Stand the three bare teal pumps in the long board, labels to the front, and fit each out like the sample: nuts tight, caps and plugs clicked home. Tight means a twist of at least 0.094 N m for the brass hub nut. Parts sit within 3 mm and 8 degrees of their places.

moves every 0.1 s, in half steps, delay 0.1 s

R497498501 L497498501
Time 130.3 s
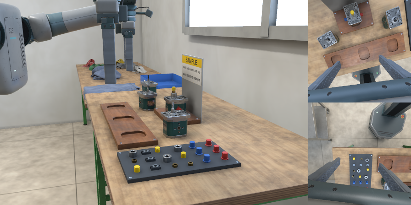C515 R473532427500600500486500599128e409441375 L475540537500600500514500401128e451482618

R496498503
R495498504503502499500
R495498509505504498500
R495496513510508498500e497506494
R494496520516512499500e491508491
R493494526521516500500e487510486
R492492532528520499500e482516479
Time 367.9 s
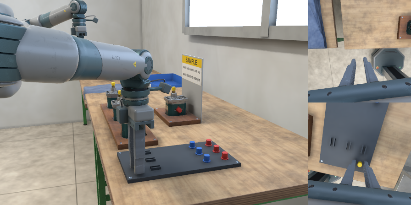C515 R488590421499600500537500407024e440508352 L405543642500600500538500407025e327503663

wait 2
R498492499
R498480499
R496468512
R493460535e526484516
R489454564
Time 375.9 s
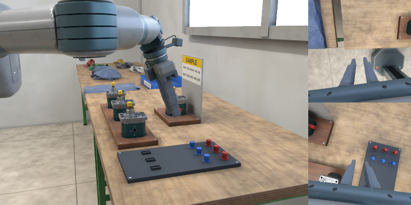C515 R517568469532594513537500407028e469502379 L405543642500600500538500407025e327503663

R570524478519500451500
R568522479519500451500
R568520479519498451500
R566518478519498451500
R560520480520500454500
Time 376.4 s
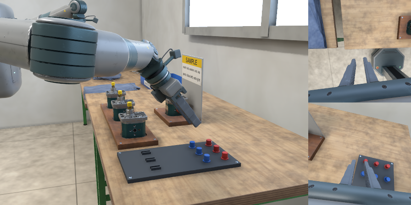C515 R533574464563574524537500407028e460513369 L405543642500600500538500407025e327503663

R550522483518500457500
R536522487515500463500
R522518493511498470500
R511514497508498480500
hold
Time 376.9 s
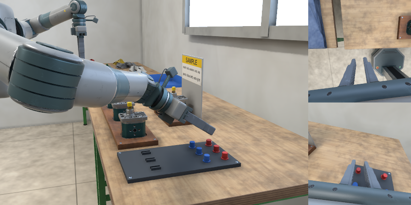C515 R542578462578554531537500407028e455521366 L405543642500600500538500407025e327503663

R501502498503500495500
hold
hold
hold
R497508501
R496516503
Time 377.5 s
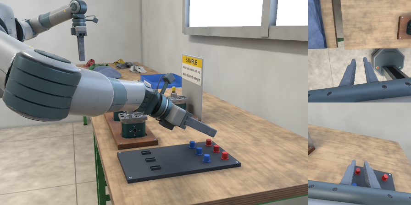C515 R543579462581550532537500407028e454524365 L405543642500600500538500407025e327503663

R496526503
R497530501e508508511
R498530499e506510510
R498528499
hold
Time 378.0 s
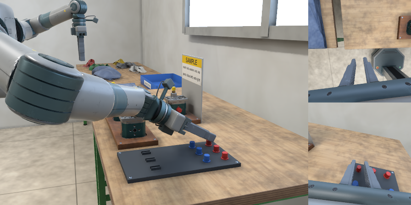C515 R542584462581550532537500407028e455525366 L405543642500600500538500407025e327502663

hold
R498502499
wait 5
R497498501
hold
hold
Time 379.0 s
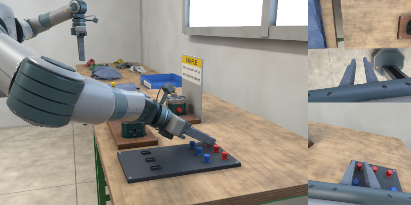C515 R542587462581550532537500407028e455526367 L405543642500600500538500407025e327502663

R498498499
hold
hold
R499498497500500500472
hold
R498498499500500500500
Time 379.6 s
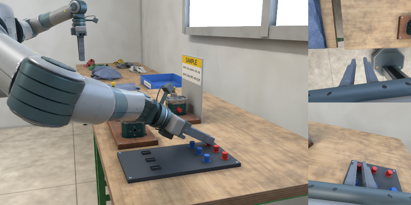C515 R542587462581550532537500407015e455527367 L405543642500600500538500407025e327502663

hold
R498492499
R498480499
R497468501497502505500
R493460501495506513500
R483458511491510525500
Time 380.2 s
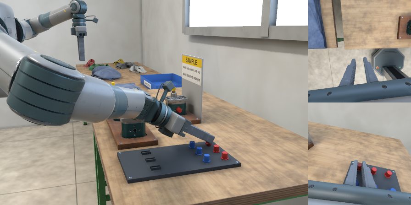C515 R542585462580550532537500407014e455525367 L405543642500600500538500407025e327502663

R469462524489514535500
R453468538485516542500
R441474548485518546500
R433478555486518549500
R429478558486518549500
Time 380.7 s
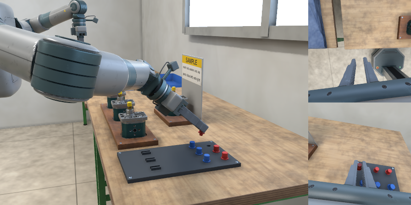C515 R537578467570568521528500404014e463517374 L405543642500600500538500407025e327502663

R428478559488518548500
R426478558490518549500
R426478558490520549500
R425476560492520550500
R427474561494518549500
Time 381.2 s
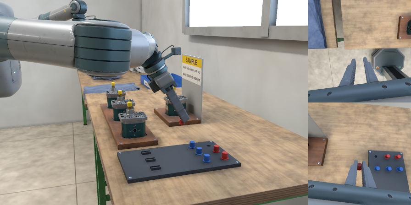C515 R523574479546589507516500401014e476510390 L405543642500600500538500407025e327502663

R425474560494518549500e540470587
R426472563497520548500
R423470564499520549500
R421468569500524547500
R418466574501526546500
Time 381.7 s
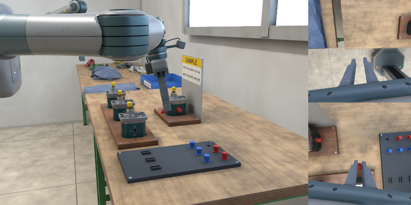C515 R509569491515599500502500400014e484505408 L405543642500600500538500407025e327503663

R414464581503530542500
R411462587505536537500
R411460591507540531500
R410458593506544523500e512492567
R411456596506548519500e509484564
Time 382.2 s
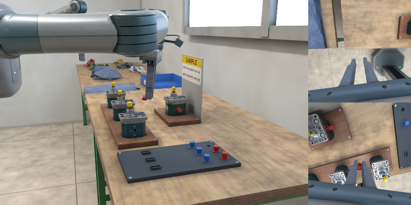C515 R493562508487599502481500402014e488504423 L405543642500600500538500407025e327503663

R411456596507550517500
R410458597508550515500
R412456598508550515500
R415460597510550515500
R418466595510550515500e501488557
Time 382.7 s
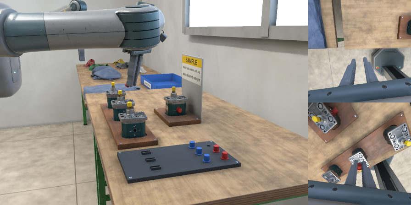C515 R476554527478597512450499413014e490501435 L405543642500600500538500407025e327502663

R426484590511550513500
R439508581511550513500
R454542571514550512500
R468574560514550512500
R481598553515550510500
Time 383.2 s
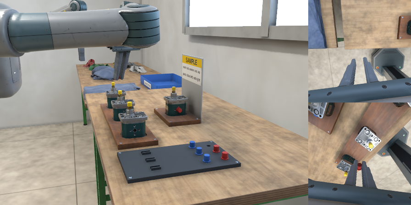C515 R462553545477594526424499435014e490501444 L405543642500600500538500407025e327503663

R487610550516550508500
R491614547515548506500
R491610543515546506500
R492596537513538505500
R495574527512530504500e489560503
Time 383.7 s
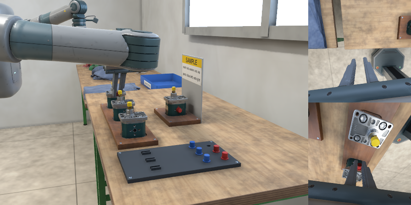C515 R460574556483589542407499464014e489518444 L405543642500600500538500407025e327503663

R498548517508520502500
R498524508504512500500
hold
hold
hold
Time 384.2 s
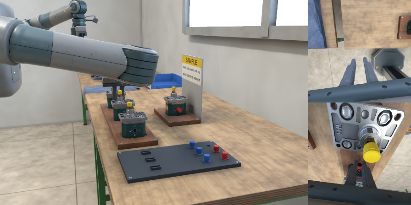C515 R459584560488587549403499477014e488526444 L405543642500600500538500407025e327502663

hold
R500498500
R498498504500502500500
R499498506
R497498510
R497498510
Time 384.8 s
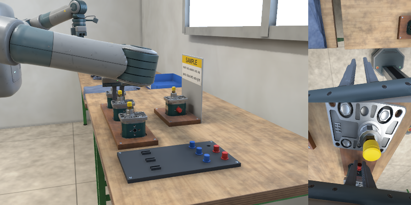C515 R459584561489587549402499478014e488526446 L405543642500600500538500407025e327502663

R494498511
R495498513500498500500
R495498518500494500500
R495498522501492498500
R494498528503490499500
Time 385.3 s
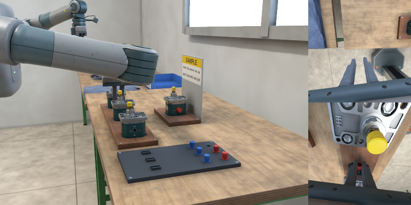C515 R459584563488587548403499477014e488526448 L405543641500600500538500407025e327502663

R491498529
R490498528
R491498522
R490498524
hold
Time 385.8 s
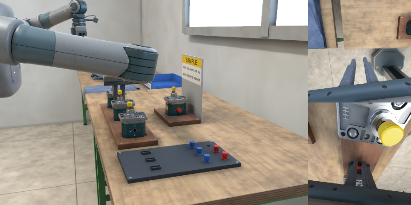C515 R459584564487588546404500474014e488525451 L405543641500600501538501407025e327502663

R491498522
R493500512
R495500502
R497500496
R497500494
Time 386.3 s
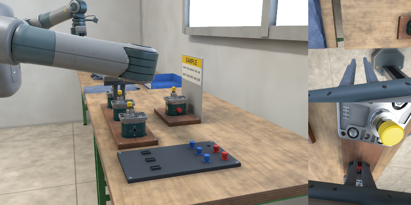C515 R459584564487587547404500473014e488525451 L405543642500600500538500407025e326502663

R497498494
hold
hold
hold
R498498495500500500514
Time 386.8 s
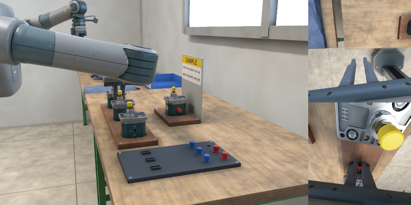C515 R459584564487587548404500474014e488526449 L405543642500600500538500407025e326502663

hold
R498498495
hold
R499486493497496501500
R500466487494490499500
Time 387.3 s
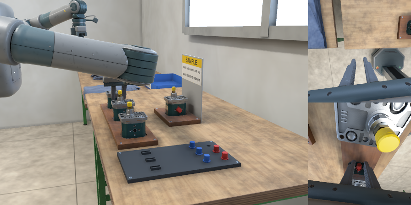C515 R459584564487587548404500474028e488526448 L405543642500600500538500407025e327502663

R502436474490480497500
R503408461485470494500
R506386451481462492500
R507374443479458489500
R514382435477456488500
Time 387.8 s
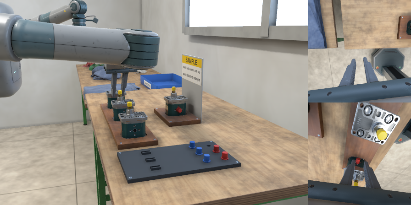C515 R460570558483591538409500458028e489515449 L405543642500600500538500407025e327502663

R526402425478456486500e501406494
R542436411478454486500
R561470397479454484500
R577500384480454483500
R585520377482456482500
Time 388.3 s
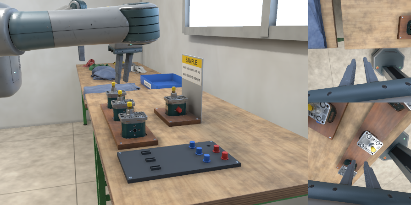C515 R468555542483597519426500433028e490499446 L405543642500600500538500407025e327502663

R590528376483456480500e498500427
R590532376483456480500e495498423
R590532376484454478500
R592532377485454476500
R591530378486456475500
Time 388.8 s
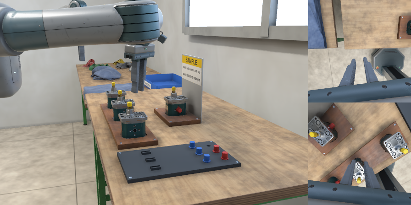C515 R487561516494600503453500412028e489498428 L405543642500600500538500407025e327503663

R592530381488458471500
R587528386489460469500e482500418
R585526394489462465500
R582522401490464463500
R579522406492468460500
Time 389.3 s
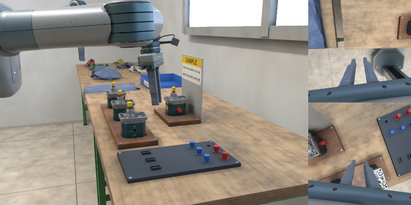C515 R503567496513599497476500403028e486499415 L405543642500600500538500407025e327502663

R576520411493470458500
R574518415496470457500
R571516417496470457500
R572514418498472456500
R571514420501472455500
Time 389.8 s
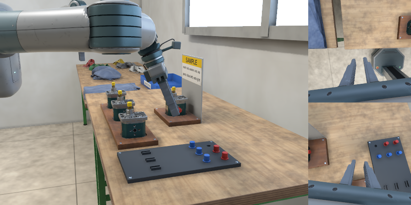C515 R519571479540592499497500400028e480501398 L405543642500600500538500407025e326502663

R571514420503472456500
R569514421504472457500
R568512423505472455500
R568512423507472456500
R567512424510472455500e419532410
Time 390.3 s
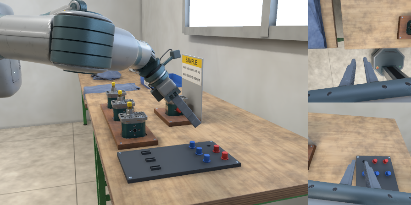C515 R533574464564576511516500401028e468508378 L405543642500600500538500407025e326502663

R565512428511472458500e422528420
R558514433512474461500
R543518448511476467500
R528520465508482472500
R512518481505488482500
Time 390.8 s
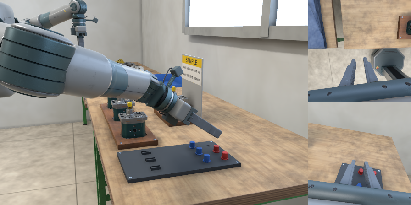C515 R545577452578556528533501406028e453513363 L405543642500600500538500407025e326502663

hold
R499504497503496495500
hold
hold
R498498499500500500500
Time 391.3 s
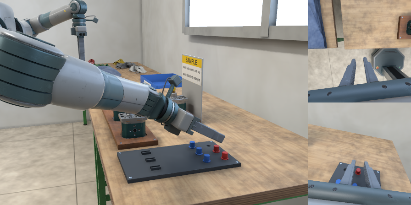C515 R546579450580550533537500407028e450516360 L405543642500600500538500407025e327502663

hold
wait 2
R497506501
R497516501
R497526501500502500500
R498530499
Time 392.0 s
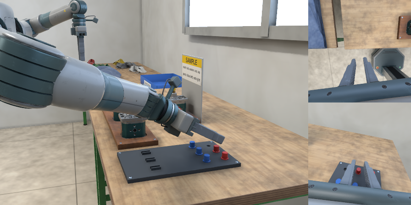C515 R546581450580550532537500407028e450517361 L405543642500600500538500407025e327502663

R498530499
R499528497
R498520499
hold
R498504499
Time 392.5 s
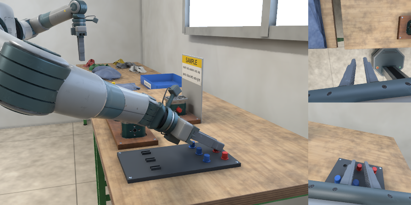C515 R546586450580550532537500407028e451520361 L405543642500600500538500407025e327502663

hold
hold
hold
R498498499500500500472
hold
hold
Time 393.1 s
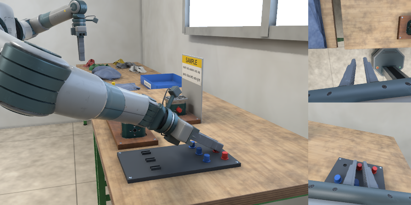C515 R546587450580550532537500407015e451520362 L405543642500600500538500407025e327502663

hold
R498492499
R498480499
R498466499498502504500
R497458496494508511500
R493452496492516520500
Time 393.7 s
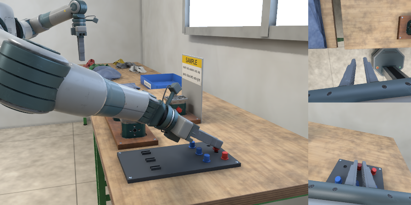C515 R546584450580551531536500407014e451519361 L405543642500600500538500407025e327502663

R487448500490522531500
R476448508489526537500
R466452514489528542500
R453460520489528542500
R442468528491528543500e560450559
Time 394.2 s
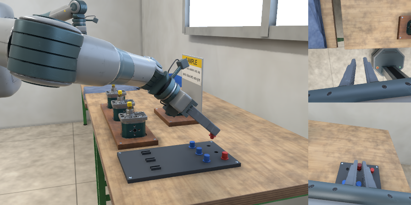C515 R543574451571569516521500402014e457510365 L405543642500600500538500407025e327502663

R435476533493528544500
R429480540495528545500
R426484542496530546500
R424484546499530545500
R423484548500530543500
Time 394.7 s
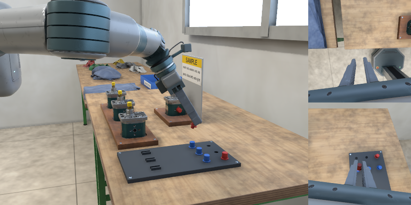C515 R530570459549587501502500400014e467502377 L405543642500600500538500407025e326502663

R420484548502528544500
R420482548504530543500
R419482550505530541500e533482558
R417480554508532540500e528484553
R416480557509534539500e526488550
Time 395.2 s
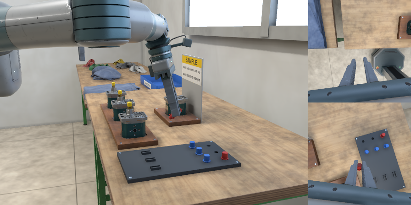C515 R515567469522597496481500402014e475497389 L405543642500600500538500407025e326502663

R415478559511538535500e521488545
R413476563512540533500
R412474564512540529500
R411474566513542527500
R410474568514544525500
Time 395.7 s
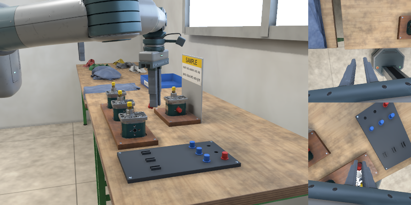C515 R499563481499600500457500410014e479495397 L405543642500600500538500407025e327502663

R412474569515544524500
R414476570516546522500
R417480567517544520500
R424492566518544518500e505508507
R436508561519544519500e503516504
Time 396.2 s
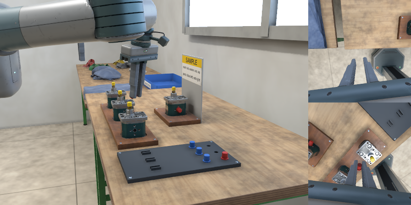C515 R482559495487598512432500427014e481495402 L405543642500600500538500407025e327502663

R450530557520546517500e501532498
R462554550523546517500e497552485
R476572546522546514500
R484584543523546512500
R487590541524544510500
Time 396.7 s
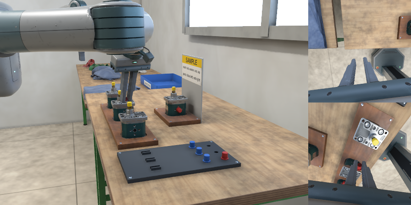C515 R474567506483594530413500452014e481501401 L405543642500600500538500407025e326502663

R491588538522542509500
R495576531521536507500
R495558522516528504500
R497538514512518502500
hold
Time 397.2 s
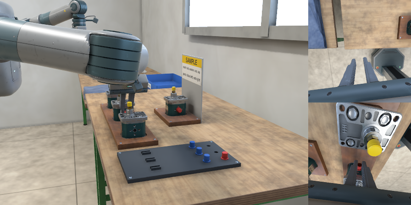C515 R472583513487588547403499475014e479516397 L405543642500600500538500407025e326502663

hold
R498500499
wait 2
R497498501
R496498503500502500500
R496498507
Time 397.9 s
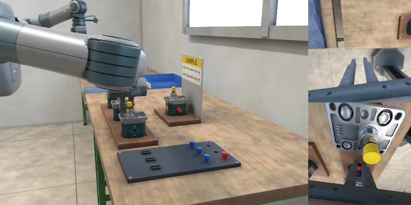C515 R472584514488587549403500478014e478518396 L405543642500600500538500407025e326502663

R495498509
R494500511
R496500512
R495500513500498500500e510496519
R495498518502494501500
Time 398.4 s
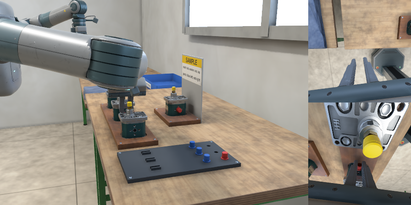C515 R472584516489587549402500478014e479519398 L405543642500600500538500407025e326502663

R496498525502492501500
R494498528503490499500
R491498529
R488498527
R490498524
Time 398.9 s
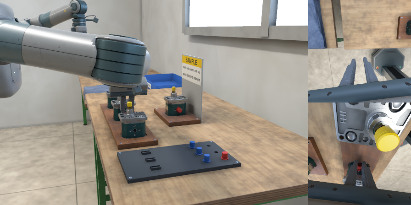C515 R472584518487587548403500474014e481518402 L405543641500600501538501407025e327502663

R489498526
hold
R488500523
R491500513
R494500503
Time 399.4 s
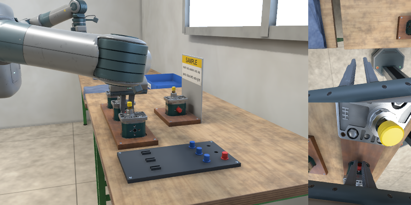C515 R472584519487588547404500474014e482517403 L405543641500600501538501407025e327502663

R496500498
R497500494504500502500
hold
hold
hold
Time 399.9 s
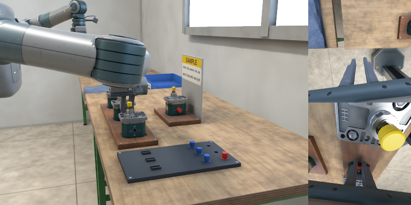C515 R472584519487587548404500473014e481518401 L404543642500600500538500407025e326502663

hold
R497498496500500500514
hold
hold
hold
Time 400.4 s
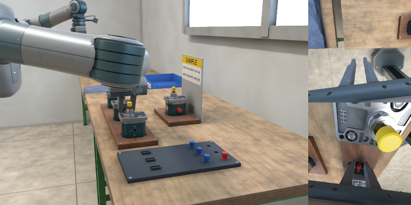C515 R472584518487587548404500474028e480518401 L405543642500600500538500407025e326502663

R498488495498496499500
R499472488496488500500
R500446478490480497500
R503422465485470494500
R504402457481464492500e511418517
